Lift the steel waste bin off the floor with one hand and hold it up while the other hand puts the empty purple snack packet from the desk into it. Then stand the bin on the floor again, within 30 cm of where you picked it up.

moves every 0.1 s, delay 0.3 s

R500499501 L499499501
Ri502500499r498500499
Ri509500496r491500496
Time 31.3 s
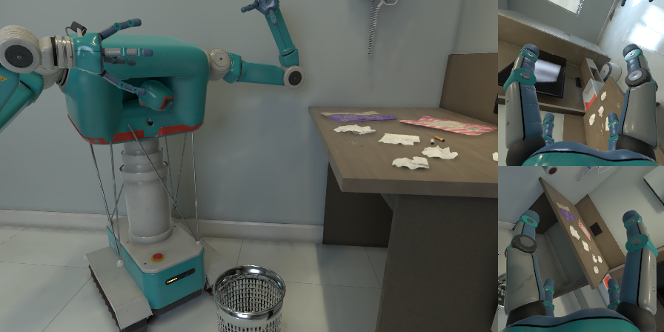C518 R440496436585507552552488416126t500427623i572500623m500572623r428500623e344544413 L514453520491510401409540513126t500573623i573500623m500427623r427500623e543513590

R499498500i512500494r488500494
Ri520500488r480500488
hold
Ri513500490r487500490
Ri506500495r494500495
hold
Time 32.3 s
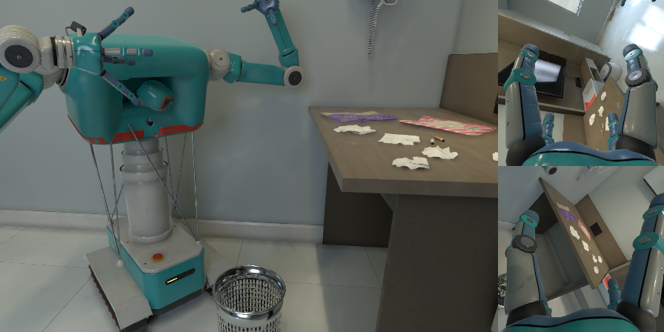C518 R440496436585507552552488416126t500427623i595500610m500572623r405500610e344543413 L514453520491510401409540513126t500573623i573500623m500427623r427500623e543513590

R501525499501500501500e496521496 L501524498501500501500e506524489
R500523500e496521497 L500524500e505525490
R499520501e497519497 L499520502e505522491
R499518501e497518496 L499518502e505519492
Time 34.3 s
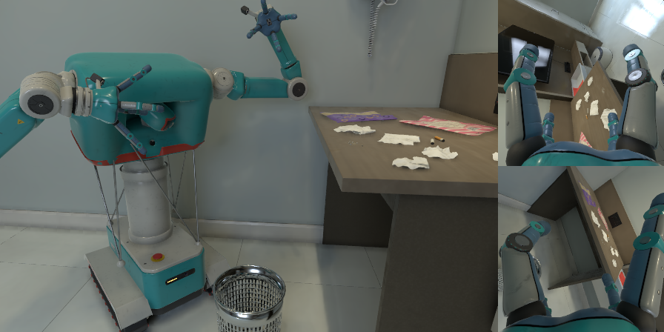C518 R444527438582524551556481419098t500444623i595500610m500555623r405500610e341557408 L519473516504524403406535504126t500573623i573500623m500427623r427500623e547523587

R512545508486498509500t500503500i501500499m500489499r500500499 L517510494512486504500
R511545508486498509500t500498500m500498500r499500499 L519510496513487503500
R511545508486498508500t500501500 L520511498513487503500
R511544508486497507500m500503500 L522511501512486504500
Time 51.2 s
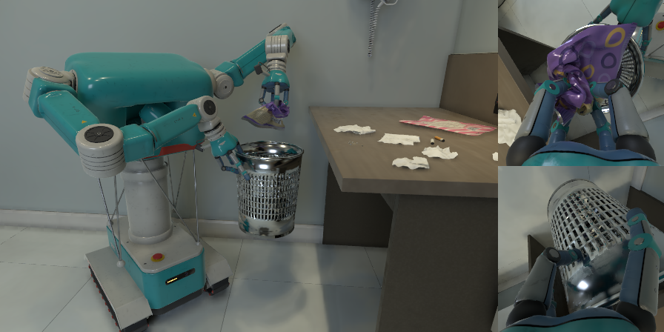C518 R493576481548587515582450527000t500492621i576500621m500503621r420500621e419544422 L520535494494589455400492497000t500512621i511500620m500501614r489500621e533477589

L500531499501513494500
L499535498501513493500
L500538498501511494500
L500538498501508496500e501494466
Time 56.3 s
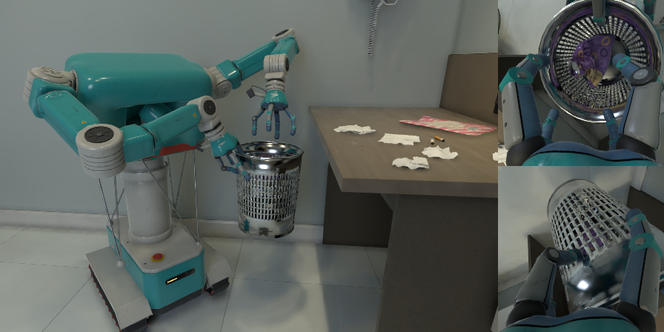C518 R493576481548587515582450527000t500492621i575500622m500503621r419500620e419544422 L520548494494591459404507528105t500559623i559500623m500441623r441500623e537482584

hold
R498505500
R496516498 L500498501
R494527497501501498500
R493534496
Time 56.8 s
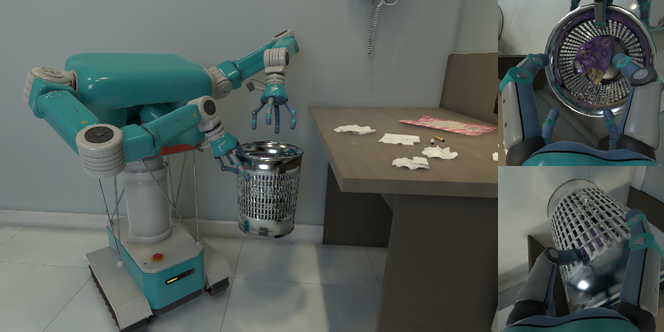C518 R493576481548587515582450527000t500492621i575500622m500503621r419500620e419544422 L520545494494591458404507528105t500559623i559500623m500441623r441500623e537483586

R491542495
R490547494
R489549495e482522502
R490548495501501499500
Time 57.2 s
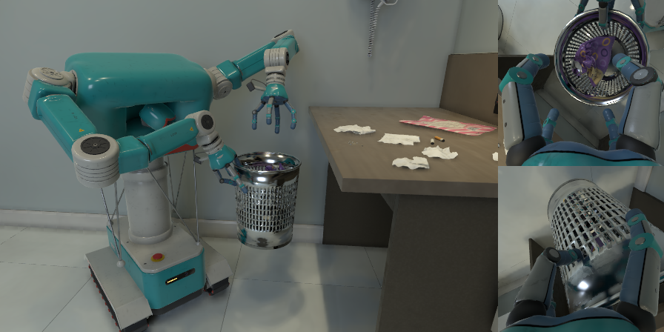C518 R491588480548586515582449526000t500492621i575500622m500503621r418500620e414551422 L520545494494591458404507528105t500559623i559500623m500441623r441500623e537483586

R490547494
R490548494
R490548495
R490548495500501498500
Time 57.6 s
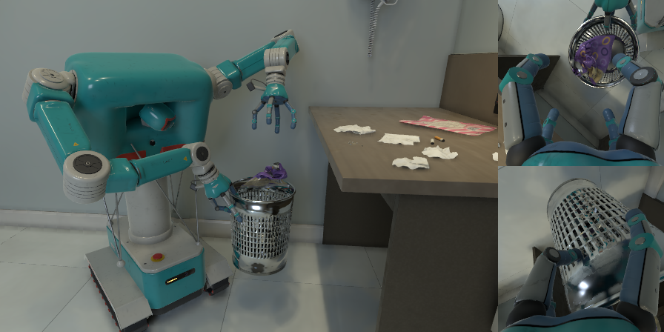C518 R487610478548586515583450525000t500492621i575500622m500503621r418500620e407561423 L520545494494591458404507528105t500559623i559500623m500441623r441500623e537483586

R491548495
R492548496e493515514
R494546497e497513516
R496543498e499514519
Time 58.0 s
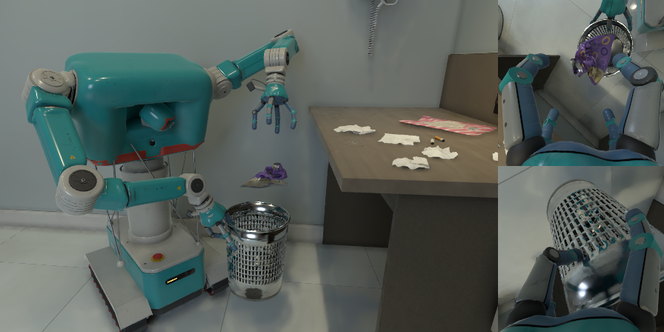C518 R483633475548587514583450524000t500492621i575500622m500503621r418500620e399571427 L520545494494591458404507528105t500559623i559500623m500441623r441500623e537483586

R498538500e501514521
R499533500e503511520
R500526500e504509517
R500521500e504507516
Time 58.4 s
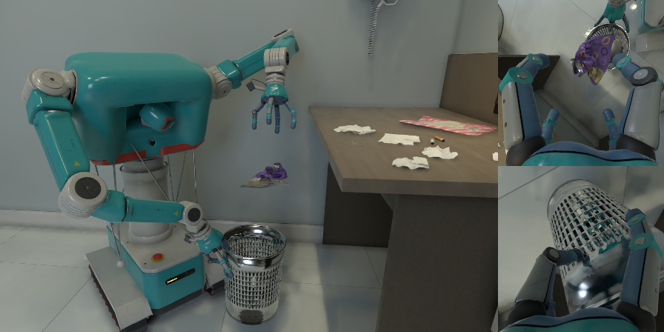C518 R481654473548587514583450524000t500492621i575500622m500503621r418500619e398577434 L520545494494591458404507528105t500559623i559500623m500441623r441500623e537483586

R500515501e504506513
R499510500e503504509
R499504500e501503505
Re500501502
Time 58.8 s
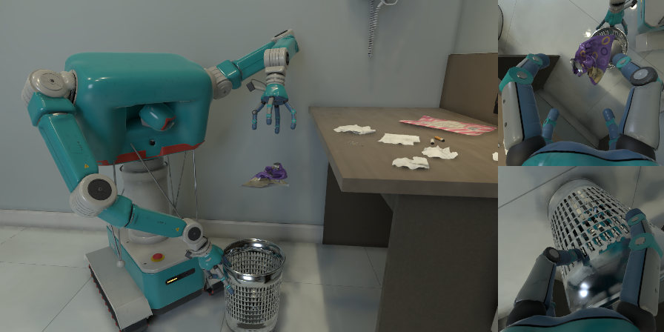C518 R481668473548587514583450524000t500492621i575500622m500503621r418500619e400580442 L520545494494591458404507528105t500559623i559500623m500441623r441500623e537483586

R500498500
hold
R500499500500500500500t500517489m500472474
Rt500506497m500489493r499500500
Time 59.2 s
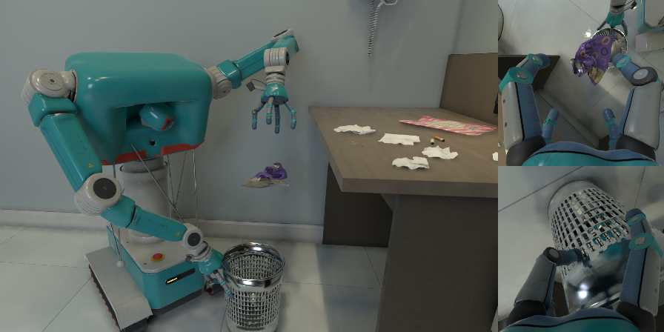C518 R480671473548586514583450524000t500492621i575500622m500503621r418500619e401580445 L520545494494591458404507528105t500559623i559500623m500441623r441500623e537483586

Rt500499500m500501500
Rt500498500m500502500
Rt500497499m500503499
Rt500497499m500504499r501500501
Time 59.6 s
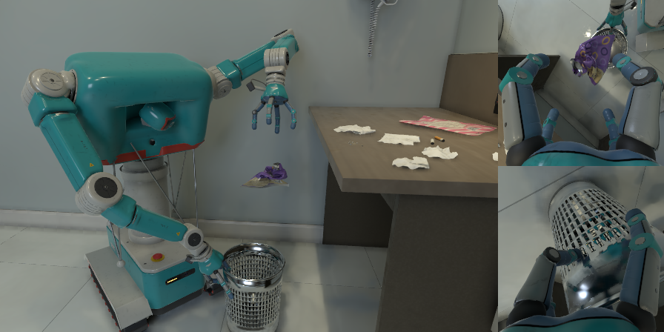C518 R481671473548587514583450524000t500492621i575500622m500503622r418500619e402580445 L520545494494591458404507528105t500559623i559500623m500441623r441500623e537483586

Rt500486500i509500496m500517500r494500496
Rt500478501i516500491m500525501r491500494
Rt500472502i514500492m500530502r493500495
Rt500472501i511500493m500531501r495500496
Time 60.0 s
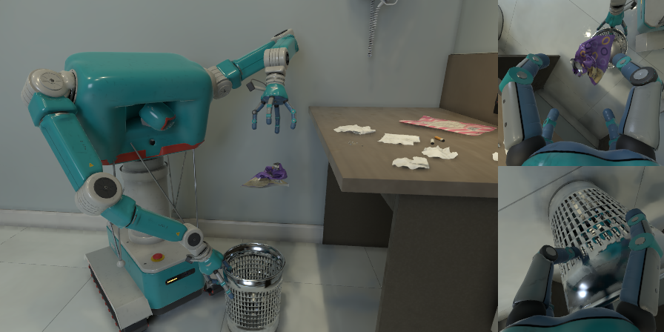C518 R481671473548586514583449524005t500488621i575500622m500506621r417500619e401580445 L520545494494591458404507528105t500559623i559500623m500441623r441500623e537483586

Rt500472501i508500494m500531501r497500497
Rt500472500i506500495m500530500r496500497
Rt500478500i504500496m500528500
Rt500487500m500520499
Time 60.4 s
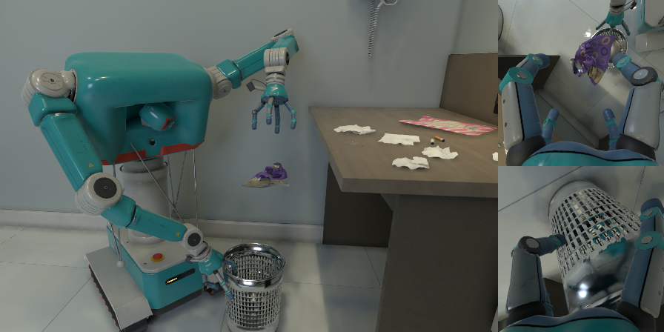C518 R481671473549586514583449524060t500460623i589500614m500534623r411500615e401580445 L520545494494591458404507528105t500559623i559500623m500441623r441500623e537483586

Rt500493500m500512499r497500497
Rt500495499r497500497
Rt500497500i500500501r497500497
Rr495500496
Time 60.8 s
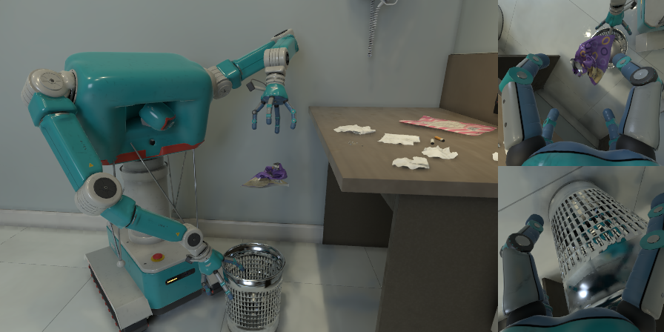C518 R481671473548586514583449524123t500431624i595500609m500568624r408500612e401580445 L520545494494591458404507528105t500559623i559500623m500441623r441500623e537483586

Ri501500500
R500498500
hold
R500498500
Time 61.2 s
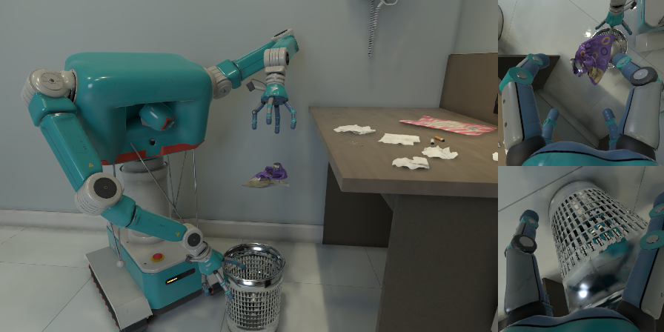C518 R481671473548586514583449524126t500427623i596500608m500573623r408500612e401580445 L520545494494591458404507528105t500559623i559500623m500441623r441500623e537483586

hold
R500498500
hold
R500498500
hold
R500498500
R500496500
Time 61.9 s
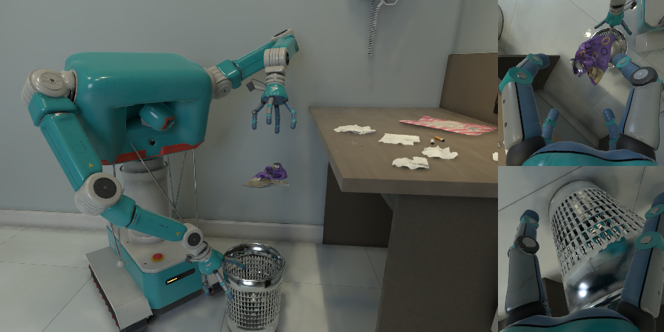C518 R481671473548586514583449524126t500427624i596500609m500573623r404500609e401580445 L520545494494591458404507528105t500559623i559500623m500441623r441500623e537483586

R499490500
R497481500
R495470499
R495461498
R493455498
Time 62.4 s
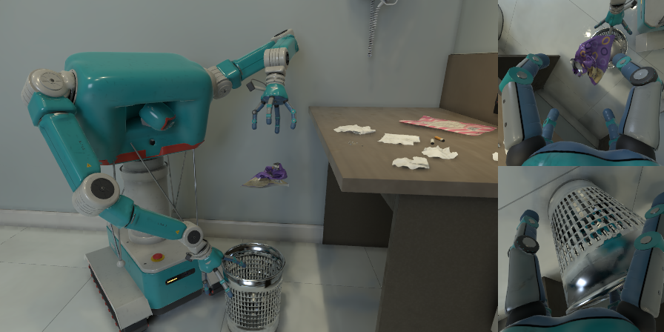C518 R480668473548586514583450524126t500427624i596500609m500573623r404500609e401580443 L520545494494591458404507528105t500559623i559500623m500441623r441500623e537483586

R491451497
R487451496
R485452496
R485455496
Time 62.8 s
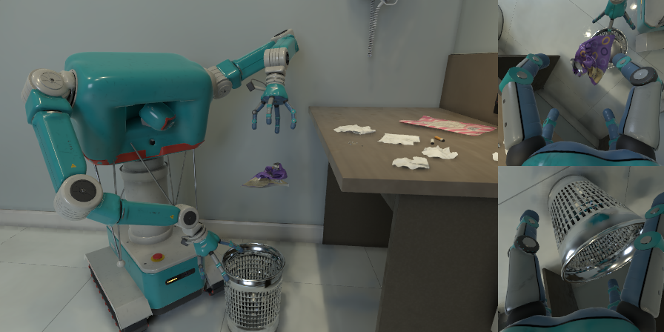C518 R478651472549586514583449524126t500427624i596500609m500573623r404500609e395577433 L520545494494591458404507528105t500559623i559500623m500441623r441500623e537483586

R486460496e493486479
R489469497
R492478498
R496488500
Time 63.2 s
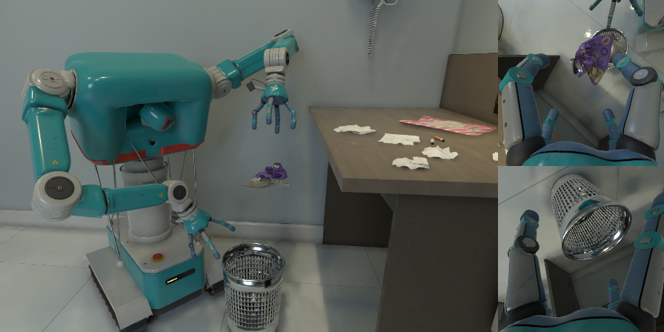C518 R471631471549586514583449524126t500427624i596500609m500573623r404500609e389572422 L520545494494591458404507528105t500559623i559500623m500441623r441500623e537483586

R499495500
hold
R500499500
R501501501t500505499m500496500
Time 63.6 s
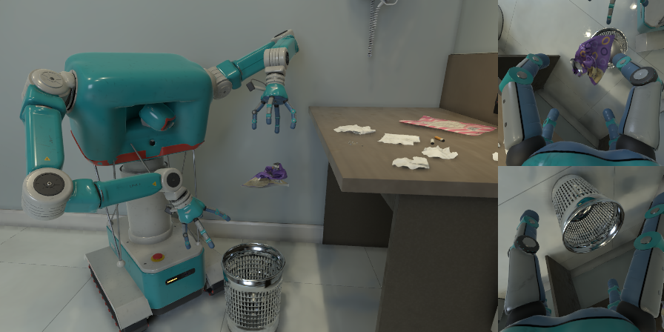C518 R469624470549586514583449524126t500427624i596500609m500573623r404500609e387568417 L520545494494591458404507528105t500559623i559500623m500441623r441500623e537483586

R503509502t500512499m500488500
R506519503m500488500
R509528503500500501500t500510500m500489500
R511533504t500507500m500489500
R512535504t500506500m500489500
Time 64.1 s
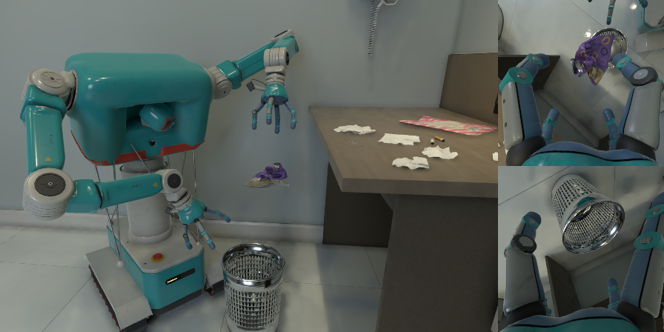C518 R469625470549586514583449524123t500432624i596500609m500568624r404500609e387569418 L520545494494591458404507528105t500559623i559500623m500441623r441500623e537483586

R511535504499499500500t500505500m500489500
R509535504t500506500m500489500e511509519
R509535503t500507500m500489500e511508520
R508536502t500508500m500495500e510509522
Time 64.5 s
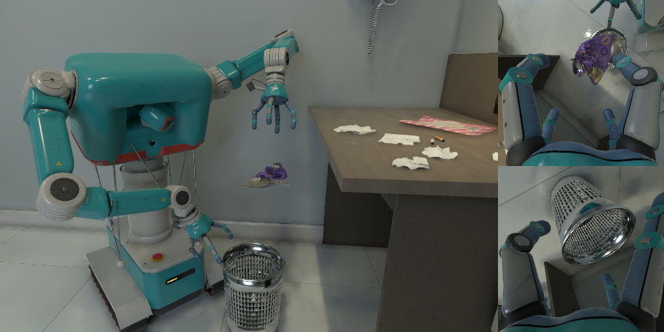C518 R474639471548587514583450524098t500443623i596500609m500554623r404500609e391574425 L520545494494591458404507528105t500559623i559500623m500441623r441500623e537483586

R507536503t500508500m500495500e510510524
R506533503t500508500m500496500e511508524
R506529502t500507500
R505521501t500501500i500500499m500491499
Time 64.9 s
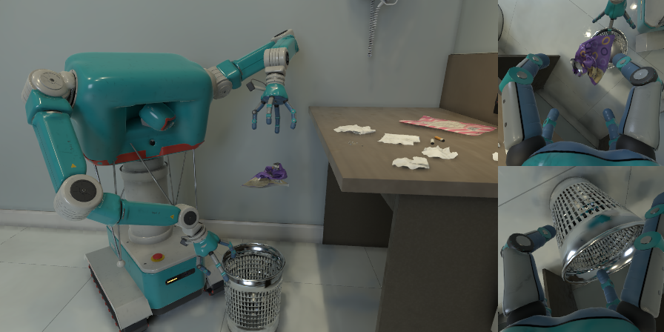C518 R478656473547587514583451525079t500451623i596500609m500543623r404500609e396578434 L520545494494591458404507528105t500559623i559500623m500441623r441500623e537483586

R503515501t500511498i498500502m500480495r502500501
R501507501t500502500i501500499m500501500r499500499
Ri503500497
R500499500i503500497m500511502r498500498
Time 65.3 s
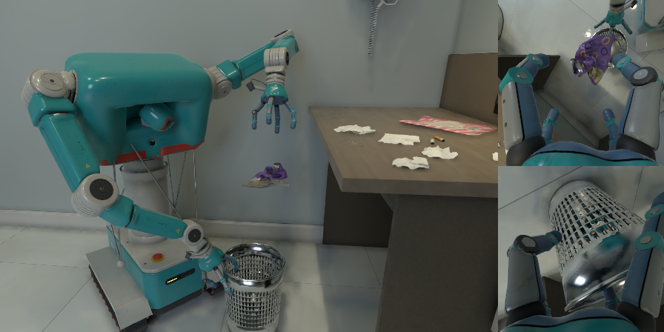C518 R481669473547587514583451525066t500459623i596500609m500539623r404500609e401580443 L520545494494591458404507528105t500559623i559500623m500441623r441500623e537483586

Rr497500497
hold
Rt500504500i502500498m500495500r498500498
Rt500505500m500495500
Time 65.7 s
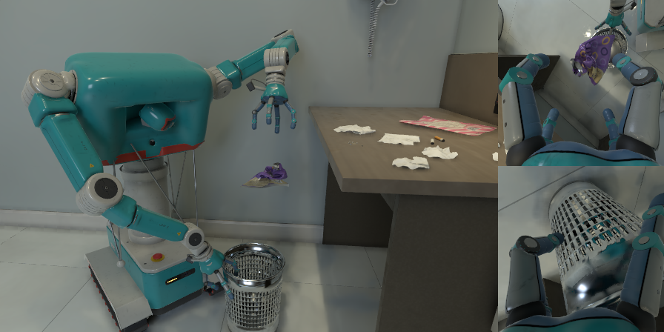C518 R481671474547587514583451525062t500461623i595500610m500537623r406500610e402581446 L520545494494591458404507528105t500559623i559500623m500441623r441500623e537483586

Rt500505500m500495500
Rt500505500m500495500
Rt500505500m500495500r497500497
Rt500505500m500495500
Rt500505500m500495500
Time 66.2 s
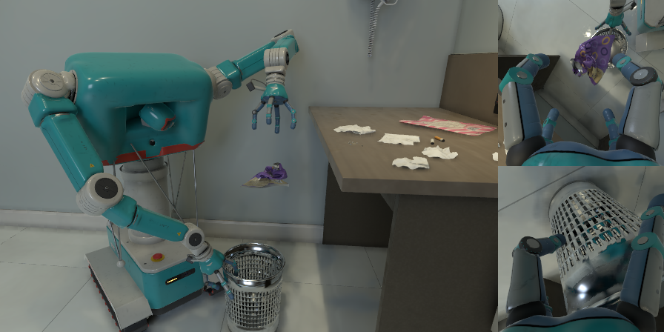C518 R481671474547587514583451525056t500465623i594500611m500535623r407500611e402581446 L520545494494591458404507528105t500559623i559500623m500441623r441500623e537483586

Rt500505500m500495500
Rt500505500m500495500
Rt500505500m500495500
Rt500505500m500495500
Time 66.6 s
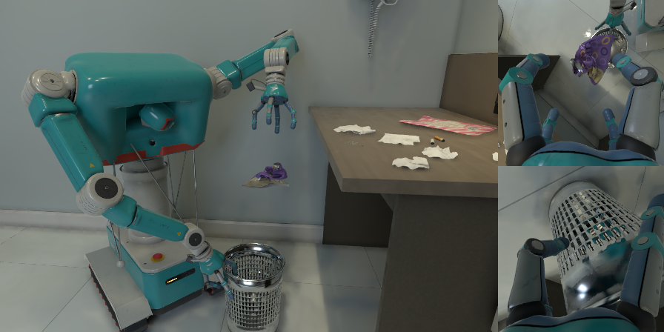C518 R481671474547587514583451525045t500471623i594500611m500530623r407500611e402581446 L520545494494591458404507528105t500559623i559500623m500441623r441500623e537483586

Rt500505500m500495500
Rt500505500m500495500
Rt500505500m500495500
Rt500505500m500495500
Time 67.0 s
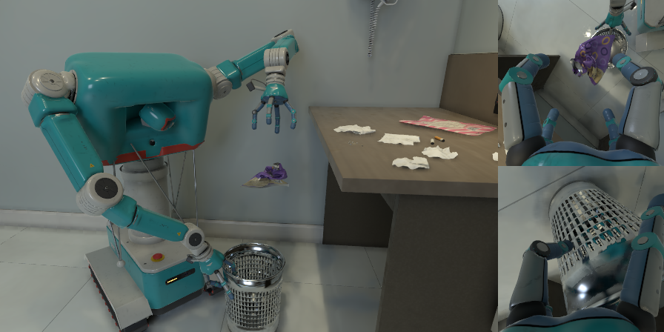C518 R481671474547587514583451525034t500477623i594500611m500524623r407500611e402581446 L520545494494591458404507528105t500559623i559500623m500441623r441500623e537483586

Rt500505500m500495500
Rt500505500m500494500
Rt500505500m500494500
Rt500505500m500494500
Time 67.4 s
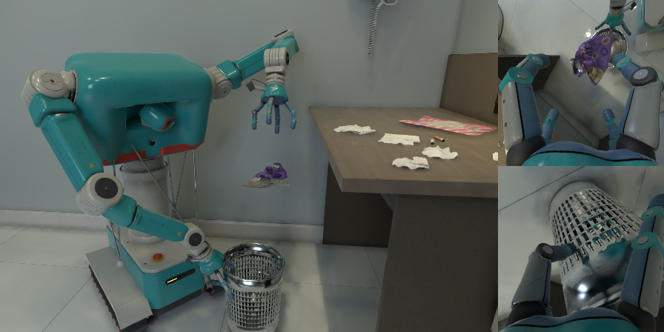C518 R481671474547587514583451525023t500483623i594500611m500519623r407500611e402581446 L520545494494591458404507528105t500559623i559500623m500441623r441500623e537483586

Rt500500499m500494500
Rt500499499m500494499
Rm500494499
Rm500494500
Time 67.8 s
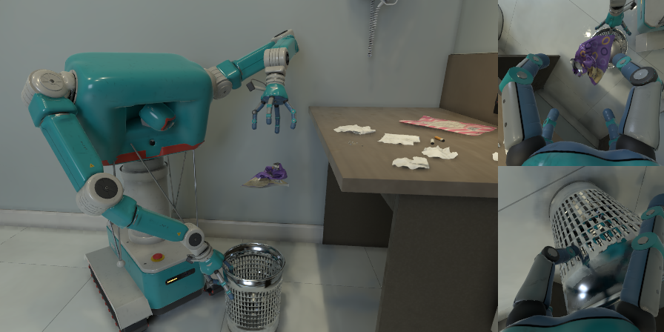C518 R481671473547587514583451525012t500488624i594500611m500513624r407500611e402581446 L520545494494591458404507528105t500559623i559500623m500441623r441500623e537483586

Rm500495500
Rt500504499i502500498m500495497r497500497
Rt500514493i499500500m500482487r499500499
Rt500524485i498500502m500471473r501500501
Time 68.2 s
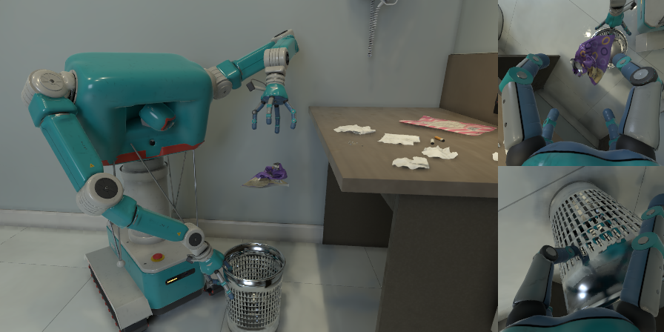C518 R481671474547587514583451525007t500487623i594500610m500507623r407500611e402581446 L520545494494591458404507528105t500559623i559500623m500441623r441500623e537483586

Rt500527480i496500503m500466465r503500503
Rt500524481i496500503r505500503
Rt500523482i495500503m500466465r505500504
Ri494500504r505500503
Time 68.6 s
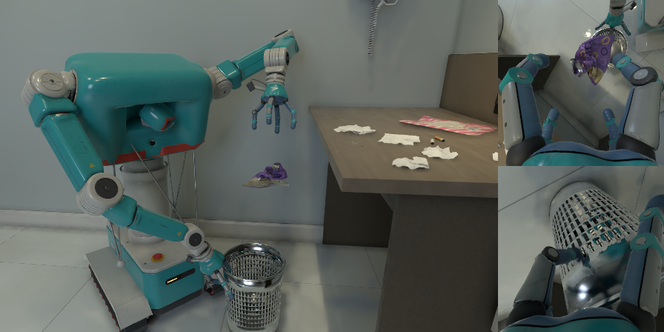C518 R481671473547587514583451525000t500491622i592500612m500503622r408500612e402581446 L520545494494591458404507528105t500559623i559500623m500441623r441500623e537483586

Rt500522483i494500504r506500504
Ri494500503r503500502
hold
Ri496500502
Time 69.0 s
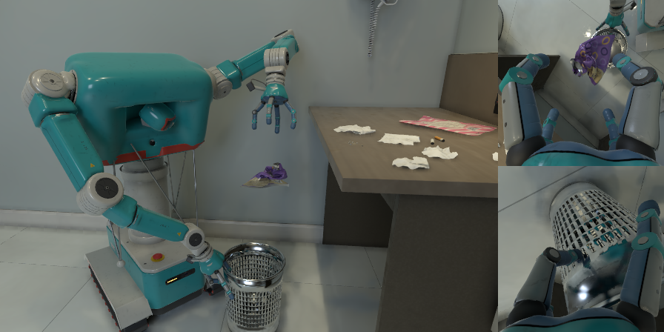C518 R481671474547587514584451525000t500492621i586500617m500503622r413500616e402581446 L520545494494591458404507528105t500559623i559500623m500441623r441500623e537483586

Ri495500502
hold
hold
hold
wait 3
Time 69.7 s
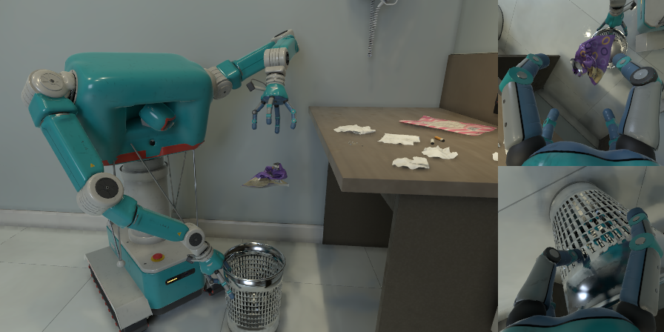C518 R481671474547587514584451525000t500492621i576500621m500503622r418500619e402581446 L520545494494591458404507528105t500559623i559500623m500441623r441500623e537483586

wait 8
Ri499500501m500466464
hold
hold
hold
hold
hold
R500489500
R500480500
R503470499501499498500
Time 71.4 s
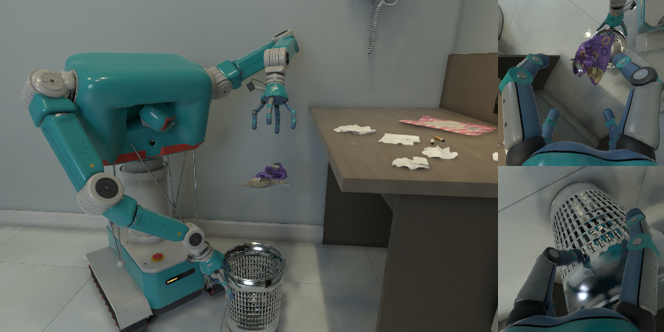C518 R481671474547587514584451525000t500492621i575500622m500503622r417500619e402581446 L520545494494591458404507528105t500559623i559500623m500441623r441500623e537483586

R506462500501497498500
R512455499501494498500
R516452499501491498500e515475476
R518451499501489498500e519471478
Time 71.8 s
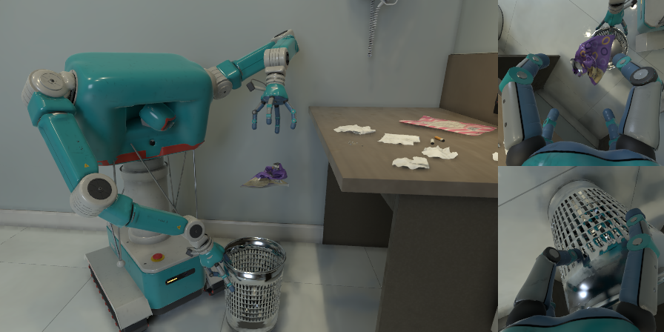C518 R482663473547587515583451526000t500492621i575500622m500503622r417500619e400579441 L520545494494591458404507528105t500559623i559500623m500441623r441500623e537483586

R517452499500490499500e518471481 L499501500
R515452499501491499500e514473482 L499508498501497501500
R511450499501492498500e511473482 L499517495501494502500
R506452499501494498500 L499524492501491503500
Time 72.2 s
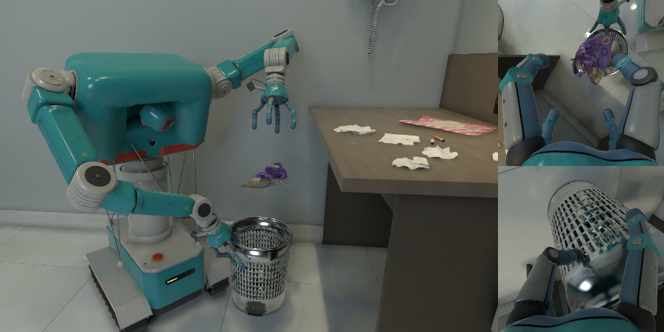C518 R488643473545587521579451537000t500492621i575500622m500503622r417500619e406569431 L520545494494591458404507528105t500559623i559500623m500441623r441500623e537483586

R504456500501495499500 L499529491502490504500e502492474
R503462500501496499500 L499531490502489505500
R502468500501497499500 L500531490501489504500
R501475499501498498500 L499530490501489504500
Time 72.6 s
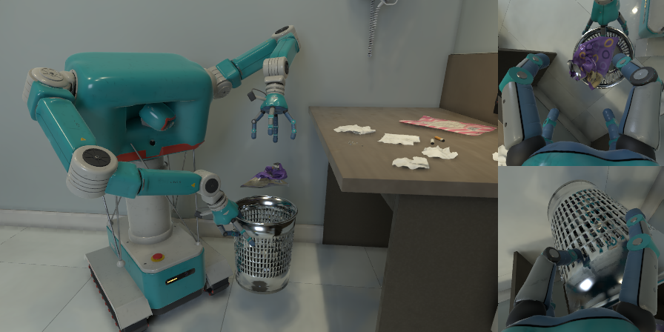C518 R493623473542587526574451545000t500492621i575500622m500503622r417500619e411557423 L519554491495591459402503519105t500559623i559500623m500441623r441500623e537480581

R500482500501498498500 L499531490502489504500
R500490500501499499500 L500528491502490504500e503507470
L500524492501491503500e506514479
L500519494501493502500e506514485
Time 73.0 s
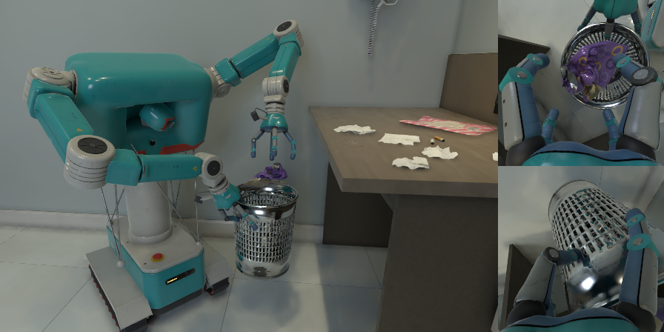C518 R493611473541587527572450548000t500492621i575500622m500503622r417500619e412550419 L519569486495592461400496502105t500559623i559500623m500441623r441500623e538477566

L499513496500495502500e504510490
R499497501501500498500 L499506498e502505495
Le501502498
L500498500
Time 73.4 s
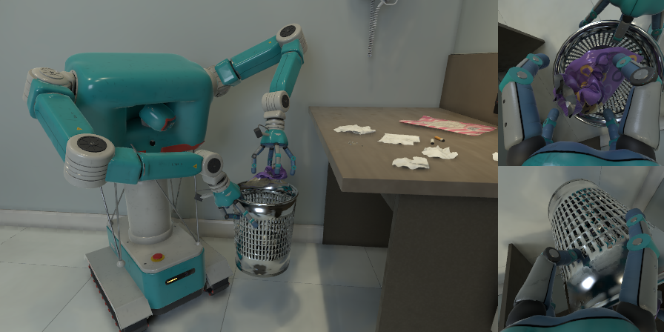C518 R494610473541587528572451548000t500492621i575500622m500503622r417500619e413549419 L519579483495593463401491490105t500559623i559500623m500441623r441500623e539482556

R500497500501500498500
hold
Lt500495500i496500500m500504500r505500500
R500492500 L500499501t500494500i495500500m500505500
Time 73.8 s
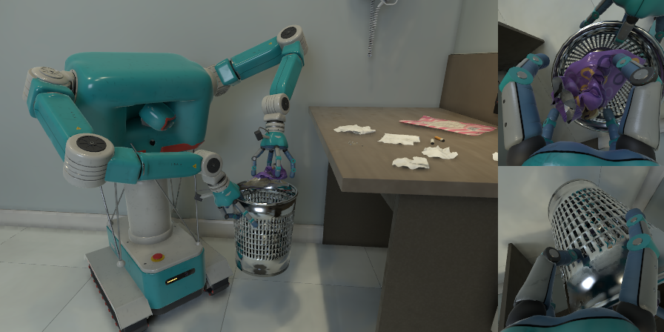C518 R493610473541587528572450548000t500492621i575500622m500503622r417500619e412549419 L519580482495593462401490489105t500559623i559500623m500441623r441500623e540483554

R501488499 L500501501i495500500m500505500r506500500
R502484499 L499502501i495500500m500505500r506500500
R501483500 L499501500i495500500m500505500r506500500
R501484500 Lt500499500i495500500m500505500r506500500
